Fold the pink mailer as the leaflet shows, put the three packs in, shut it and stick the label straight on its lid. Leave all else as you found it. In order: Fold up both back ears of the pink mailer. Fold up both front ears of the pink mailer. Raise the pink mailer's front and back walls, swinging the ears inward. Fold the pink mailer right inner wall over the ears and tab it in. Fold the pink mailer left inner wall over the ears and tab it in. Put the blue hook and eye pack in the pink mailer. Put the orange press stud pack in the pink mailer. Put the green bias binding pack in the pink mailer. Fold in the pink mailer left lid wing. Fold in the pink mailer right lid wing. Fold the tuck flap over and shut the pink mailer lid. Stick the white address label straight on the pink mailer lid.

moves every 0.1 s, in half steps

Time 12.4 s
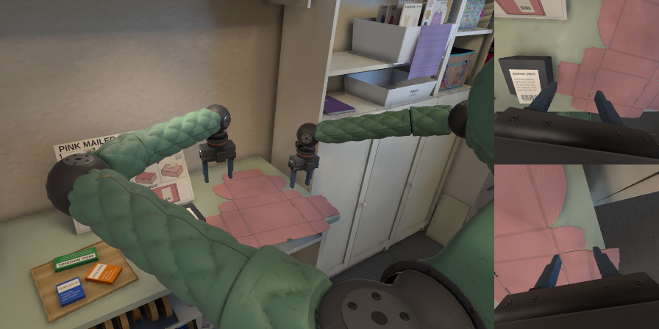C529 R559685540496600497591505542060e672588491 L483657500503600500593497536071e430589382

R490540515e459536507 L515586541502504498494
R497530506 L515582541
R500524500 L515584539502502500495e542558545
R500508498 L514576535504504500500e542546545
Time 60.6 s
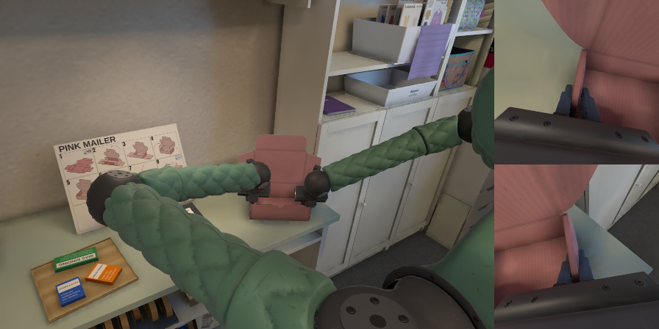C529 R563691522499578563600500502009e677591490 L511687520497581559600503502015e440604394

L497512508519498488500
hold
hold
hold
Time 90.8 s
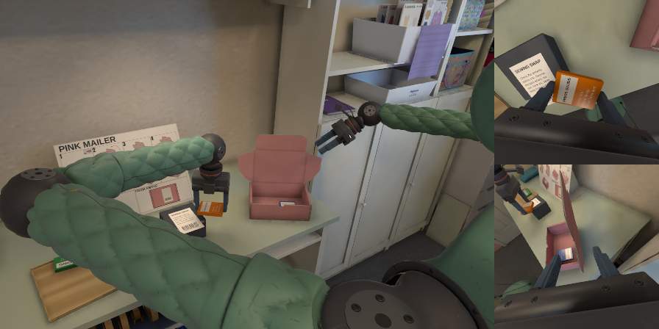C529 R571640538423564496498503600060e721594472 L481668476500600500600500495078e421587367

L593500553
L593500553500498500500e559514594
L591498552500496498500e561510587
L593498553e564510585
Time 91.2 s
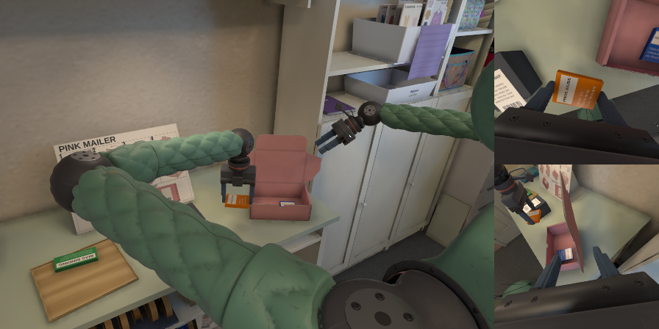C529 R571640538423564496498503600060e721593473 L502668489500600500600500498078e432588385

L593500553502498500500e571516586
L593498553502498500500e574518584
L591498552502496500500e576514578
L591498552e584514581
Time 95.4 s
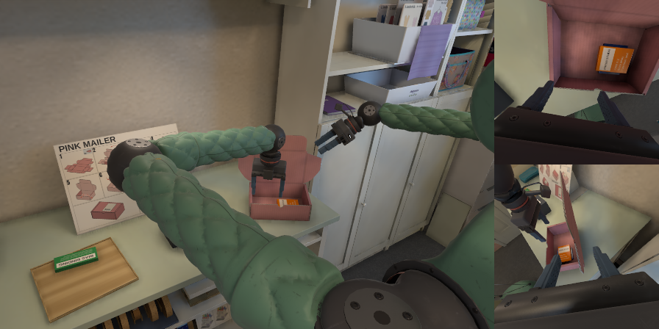C529 R571640537423564496498503600060e721593473 L522670501500600500599500486084e446590401

L411494444500518500500e445506442
L409496442500518500500e444502436
L411496444500516500500e451504439
L411496444498516500500e455504439
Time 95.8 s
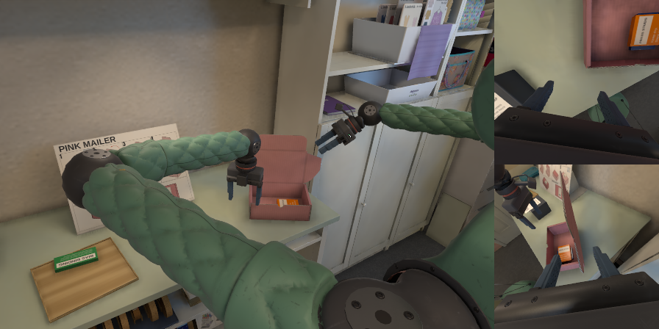C529 R571640537423564496498503600060e721593473 L502669489500600501596500473084e432589385

L411496444498518500500e456506437
Re485508510 L411496444500518500500e458504434
L409494444500518500500e462500434
L411494444500518500500e464502432
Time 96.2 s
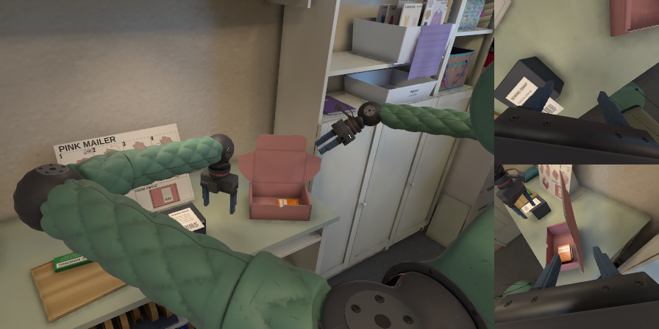C529 R571640537423564496498503600060e721593473 L482669477500600501591500459084e421588368

L411494444500516500500
L413496444498516500500
L409498442498518500500e474508437
L409496444500518500500e476502434
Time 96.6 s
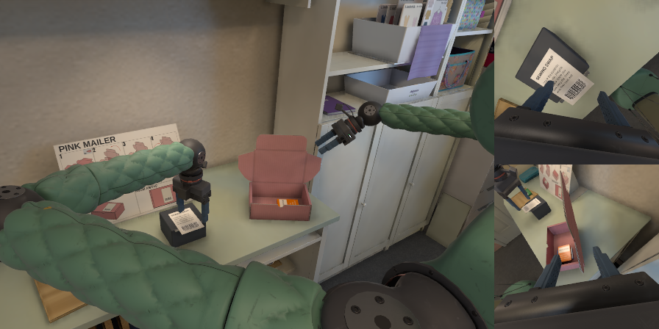C529 R571640537423564496498503600060e721593473 L463669465500600500585500448084e413588350

L407496443500518500500e478504432
Re487514508 L409498444500518500500e483506440
L408500451500516500500e485508443
Re485506510 L404504457500516502497e488508453
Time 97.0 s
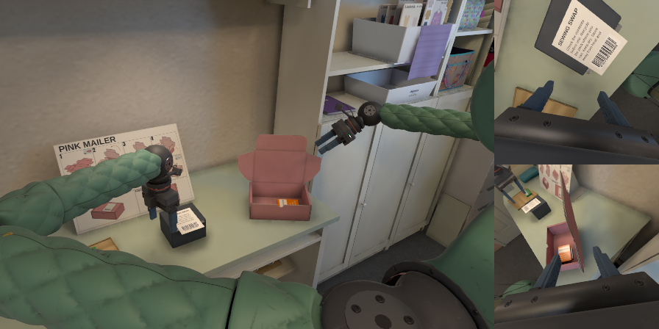C529 R571640537423564496498503600060e721593473 L442669453501600500577499437084e408588332

L403510465500518502496e494506468
L402516471500518500500
L400516476500518500500
L401516478500518500497
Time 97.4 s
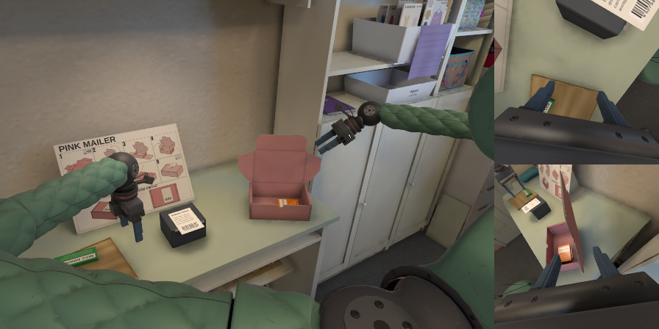C529 R571640537423564496498503600060e721594473 L420672447501600500568500426080e407590322

L400520476500516500500e497510494
L400518476500516502497e500506498
L409516479500516502500e500506504
L417516478500516502497
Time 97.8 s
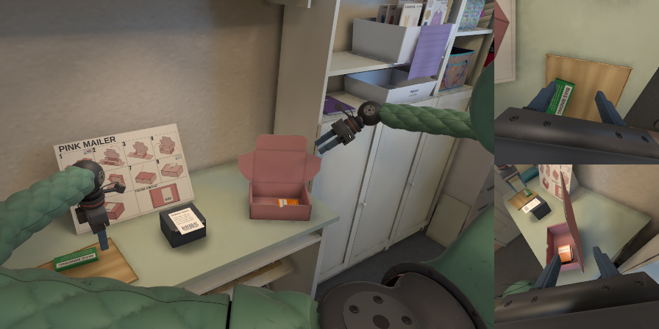C529 R571640537423564496498503600060e721593473 L399677442501600500558499418074e406591318

L430510484500512502500
L446506486500510500497
L461504491500508500500
L471502491500506502497
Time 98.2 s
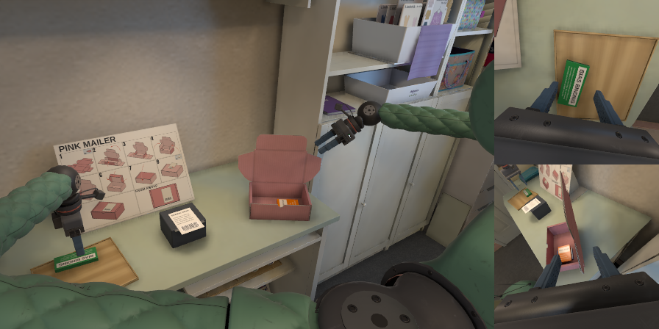C529 R571640537423564496498503600060e721593473 L385680439501600500551499414068e406593317

L487500495
hold
L502496500
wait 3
L504496500
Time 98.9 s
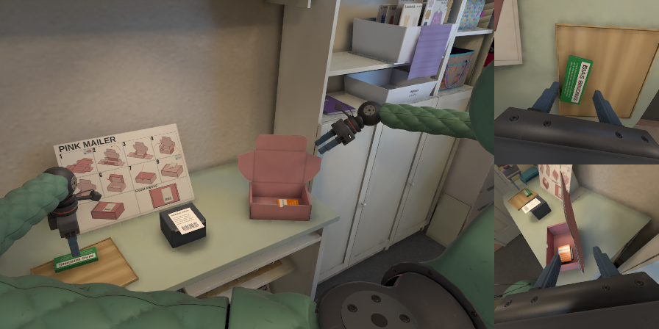C529 R571640537423564496498503600060e721593473 L383680439500600500550500413065e406594317

L506496499
hold
hold
hold
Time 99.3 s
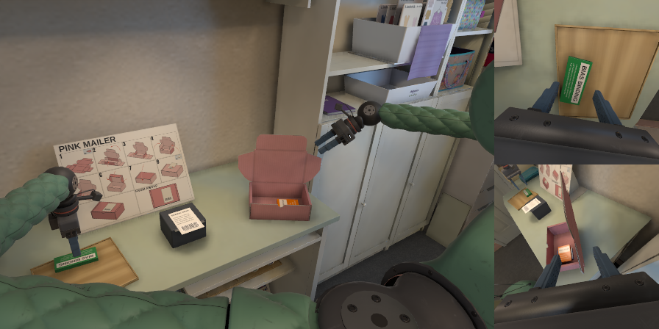C529 R571640537423564496498503600060e721593473 L384680439500600500550500413065e406594317

L496514496500500500497
L491532495500502500500
L494542497e504514530
L496540498
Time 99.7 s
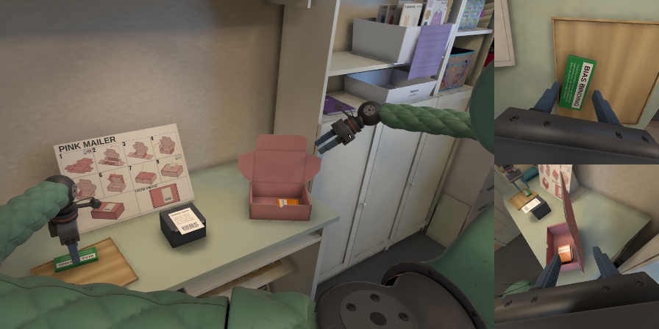C529 R571640537423564496498503600060e721593473 L382688438500600500549500413062e406595318

L500534498502500500497
L502524498
L502508498500500500497
hold
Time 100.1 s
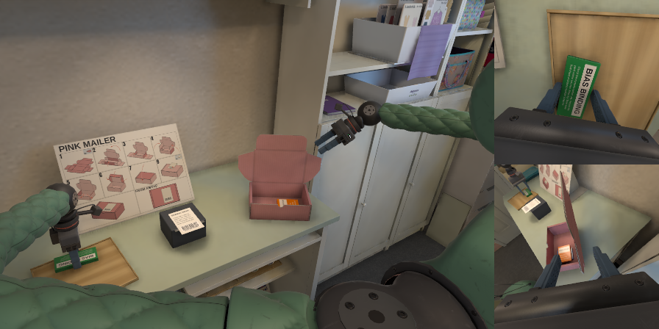C529 R571640537423564496498503600060e721593473 L382692438501600500549500413056e406597319

hold
L502496500500500502497
hold
L502496500500500500497
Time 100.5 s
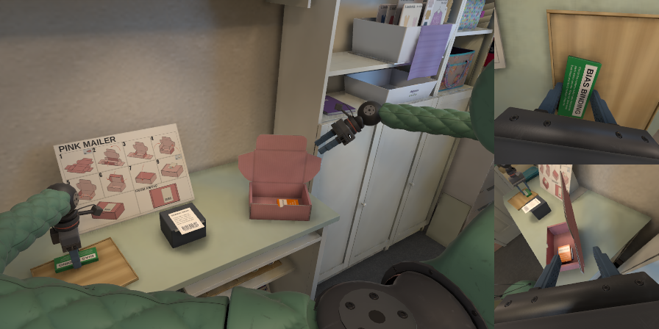C529 R571640537423564496498503600060e721593473 L382692438500600500549500413052e406597319

hold
hold
hold
L502474498
L506448499500500500496
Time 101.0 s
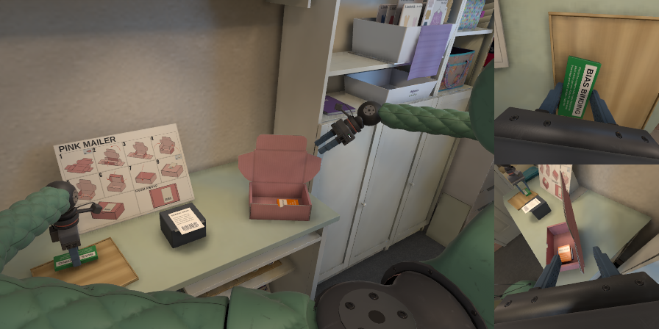C529 R570640537423564496498503600060e721593473 L382689438500600500549500413051e406597319

L527432503500496500509
Re485506510 L551430508500490500500e501478512
L576444515500484500497e501482522
L595462523500480500500e505492528
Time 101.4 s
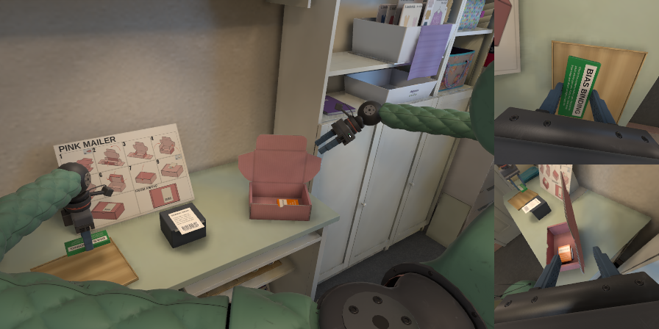C529 R571640537423564496498503600060e721593473 L395677441500600500556500417050e406592317

L603476522500480500500e502496532
L603474522500480500509e504492538
L601476520500480498500e505498542
L601476520500480498500e505498546
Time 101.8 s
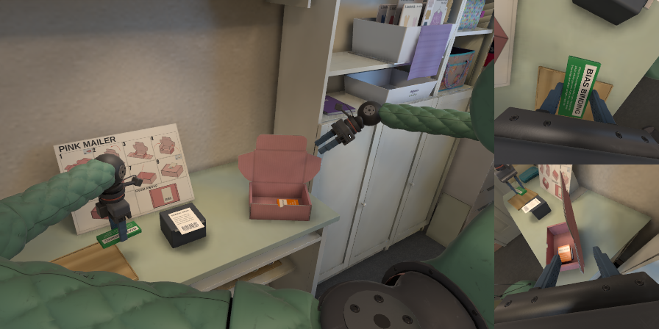C529 R571640537423564496498503600060e721593473 L417672446500600500569500427050e406590321

L603476522500480500500e508494549
L599476522500480500500e508496551
L598480529500480498509e511498561
L595482537500480498500e514498571
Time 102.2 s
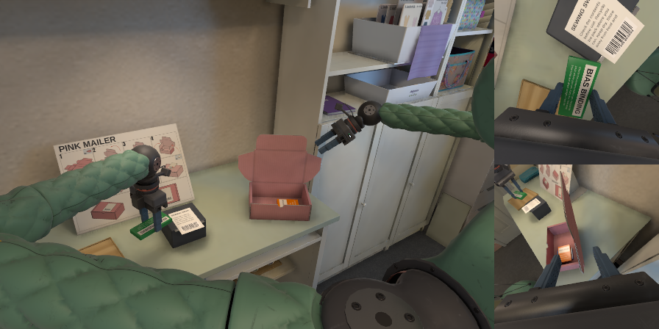C529 R571640537423564496498503600060e721593473 L439668453500600500579500439050e408588330

L590492546500482500500e520498584
L585496556500482500500
L586496562500480500500
L582498561500482500500
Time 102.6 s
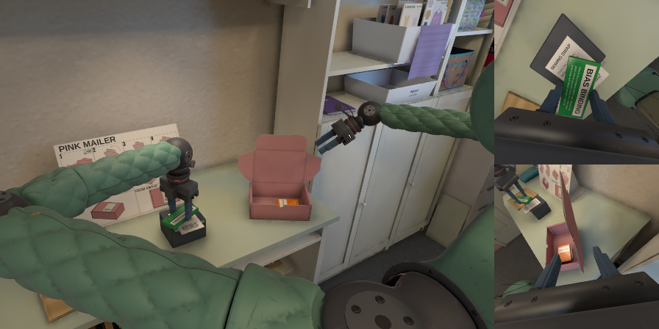C529 R571640538423564496498503600060e721593473 L458667466500600500587500452050e412588347

L584500561502482500500e538506598
L584500561502482500500e542504598
L582498563502480500500e546508597
L582500563502480500500e549508595
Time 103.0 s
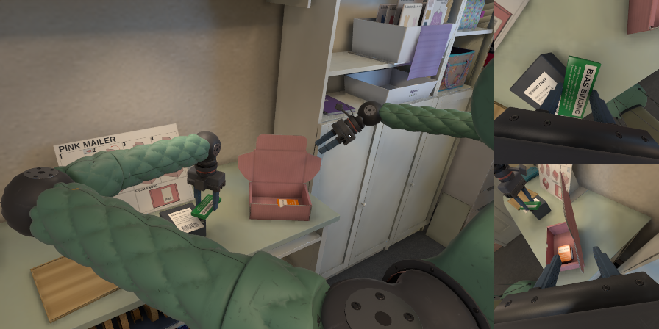C529 R571640538423564496498503600060e721593472 L477668480500600500594500465050e420588366

L582500561500482500500e553508592
L584498561500482498500e557514592
L580496561502482500500e559516588
L580498561502482500500e565514587
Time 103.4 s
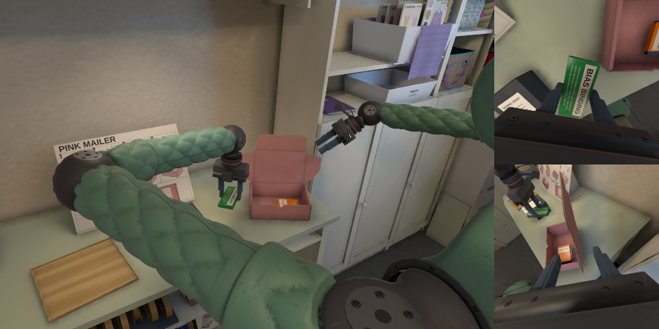C529 R571640538423564496498503600060e721593473 L495668494500600500598500478050e431588384

L582500561502480500500e568512585
L584500563502480500500e575516586
L584496563500482500500e578516583
L581502559500482500500e580520579
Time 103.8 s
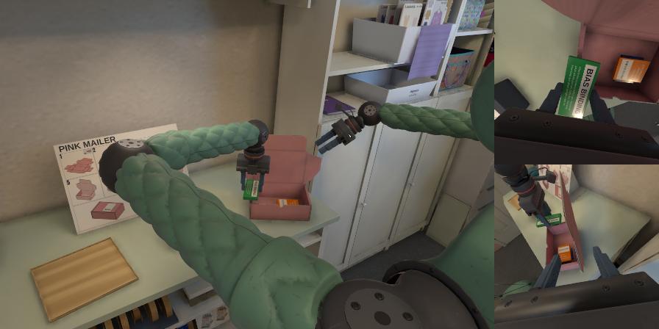C529 R571640538423564496498503600060e721593473 L514669509500600499600500493050e445589400

L575518556502482500500e581526573
L562540547502484500500
L538558528
L513576507
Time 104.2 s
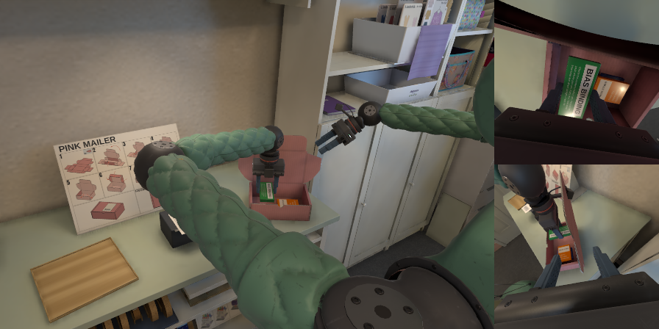C529 R571640538423564496498504600060e721592473 L525680518500600500600500502050e458595412

L500570498e524548515
L498558496
L500540498
L500528498
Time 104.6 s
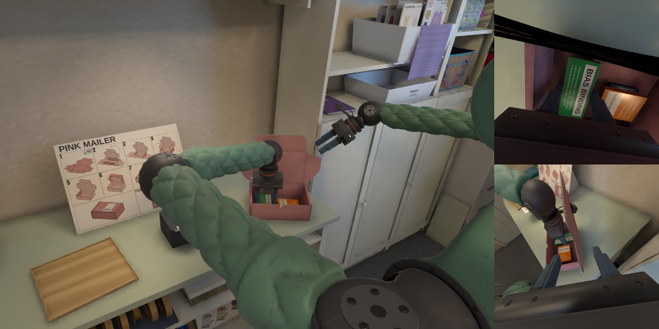C529 R571640537423564496498503600060e721593473 L525692518500600500600500502050e460602413

L500512498
hold
L500496496500498500500
hold
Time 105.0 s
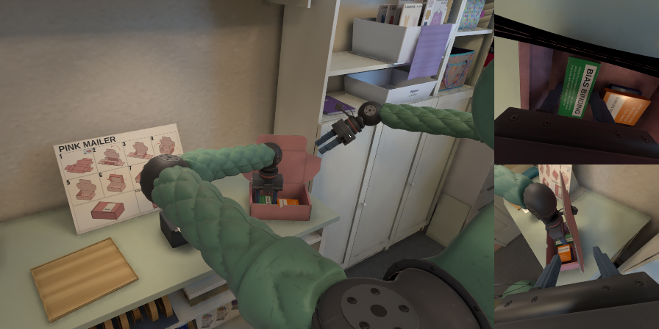C529 R571640538423564496498503600060e721593473 L525693518500600500600500503050e460604413

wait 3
L498498496
L496498496
hold
hold
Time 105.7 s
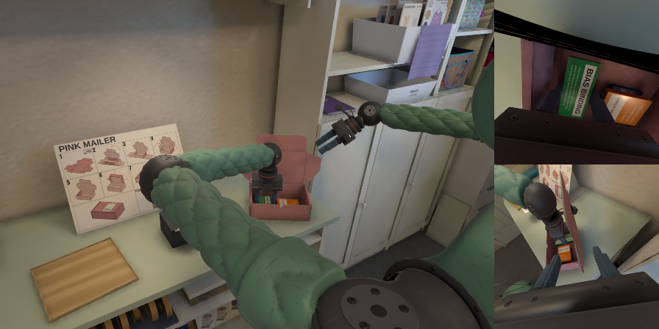C529 R571640538423564496498503600060e721593473 L525693517500600500600500503050e460604413

hold
L500496498500500500510
L500496498500500500507
hold
hold
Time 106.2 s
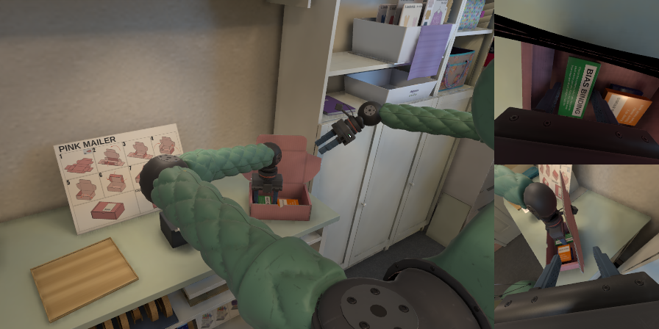C529 R571640538423564496498503600060e721593473 L525693518500600500600500503057e460604413

L500484496
L500462496
L498436498e505474505
L498412498e505462507
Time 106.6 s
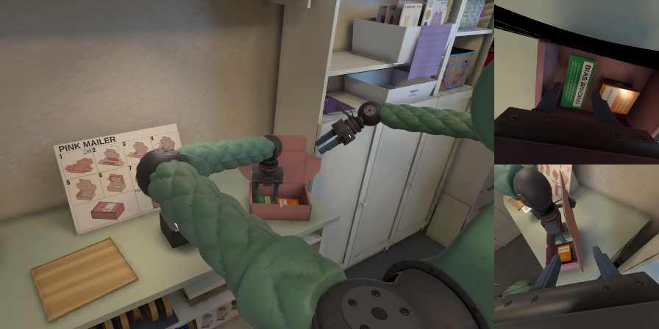C529 R571640538423564496498503600060e721593473 L525683518500600500600500503057e459599412

L489408495504508498497e491464495
L471422493507518493500
L457440493511526491497
L453466491513530490500
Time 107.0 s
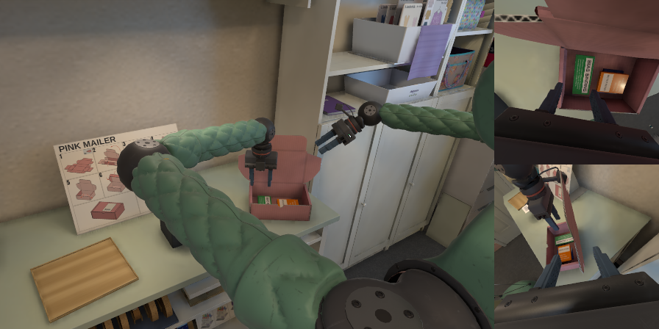C529 R571640537423564496498503600060e721593473 L518668517505600506599496487052e452592406

L453480491515532490497
L453484491515532490500
L453482491513532490497e470520469
L453482491513530490500e472520469
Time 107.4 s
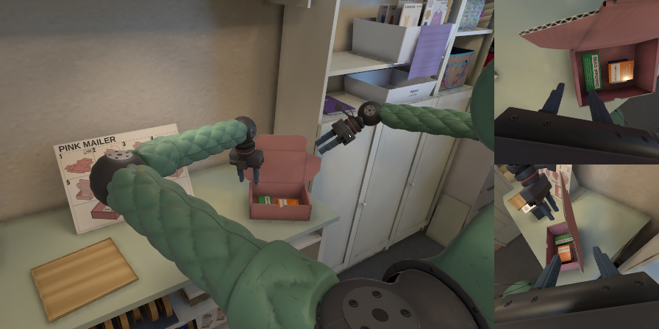C529 R571640538423564496498503600060e721593473 L508665515515598514592491463046e441594397

L455482493515530490497e474520471
L455484493515532490500
L458484499513532490497
L463486508513532488500
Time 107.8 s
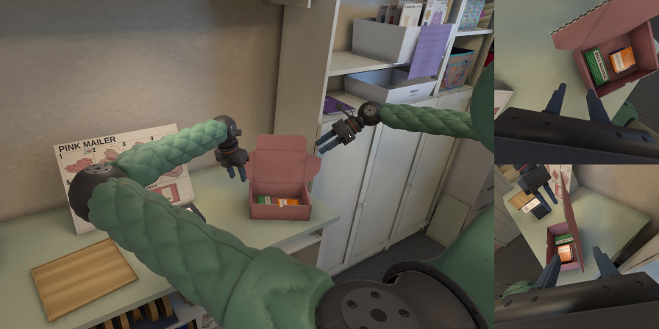C529 R571640537423564496498503600060e721593472 L498662515527594519580490441040e434597388

L470490518515532488497
L475494525515532490500
L480492533513530490497
L484494536513530490500e530532533
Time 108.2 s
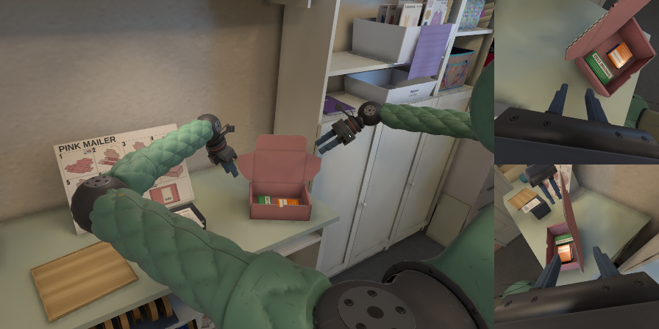C529 R571640538423564496498503600060e721593472 L493661522539590521563491423034e435604388

L485496540515532490497e534530534
L485494540515532490500
L487496544515530490500
L488494552515530490500
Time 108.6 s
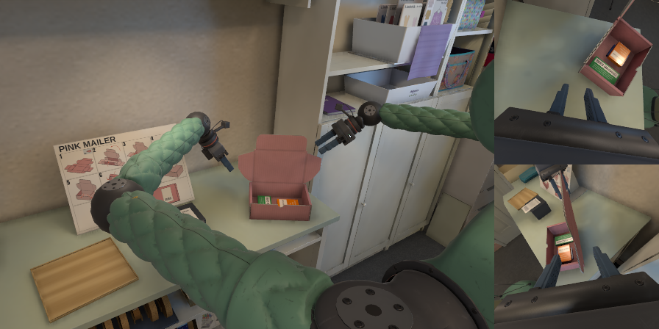C529 R571640538423564496498503600060e721593472 L490660532551584519541496409031e441609394

L494496555511524493500
L502496554506512497500
L507496545502504500500
L506494534e563496553
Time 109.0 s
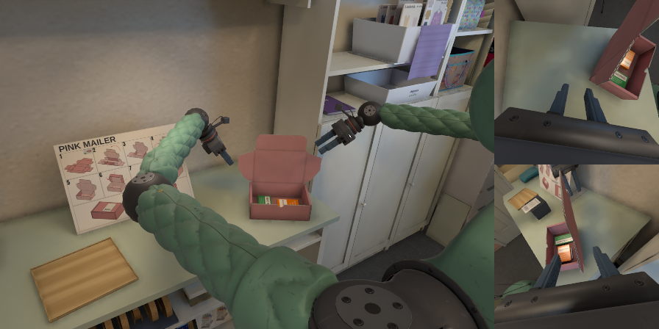C529 R571640538423564496498504600060e721593472 L490661544555582517533498405031e453611405

L502494518e547496537
L500494504e533502526
hold
hold
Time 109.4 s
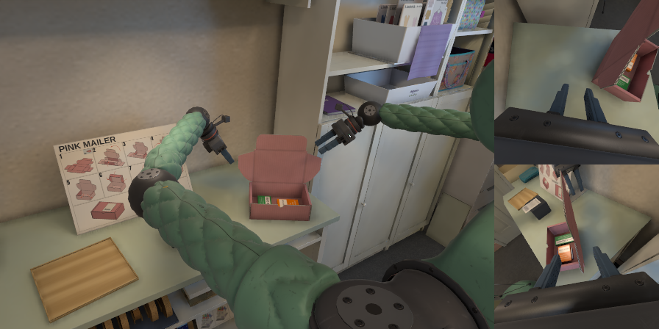C529 R571640537423564496498503600060e721593472 L490660545555582518533498406031e455610408

hold
R483510496502500500490
R467524494502500500476
R453534493
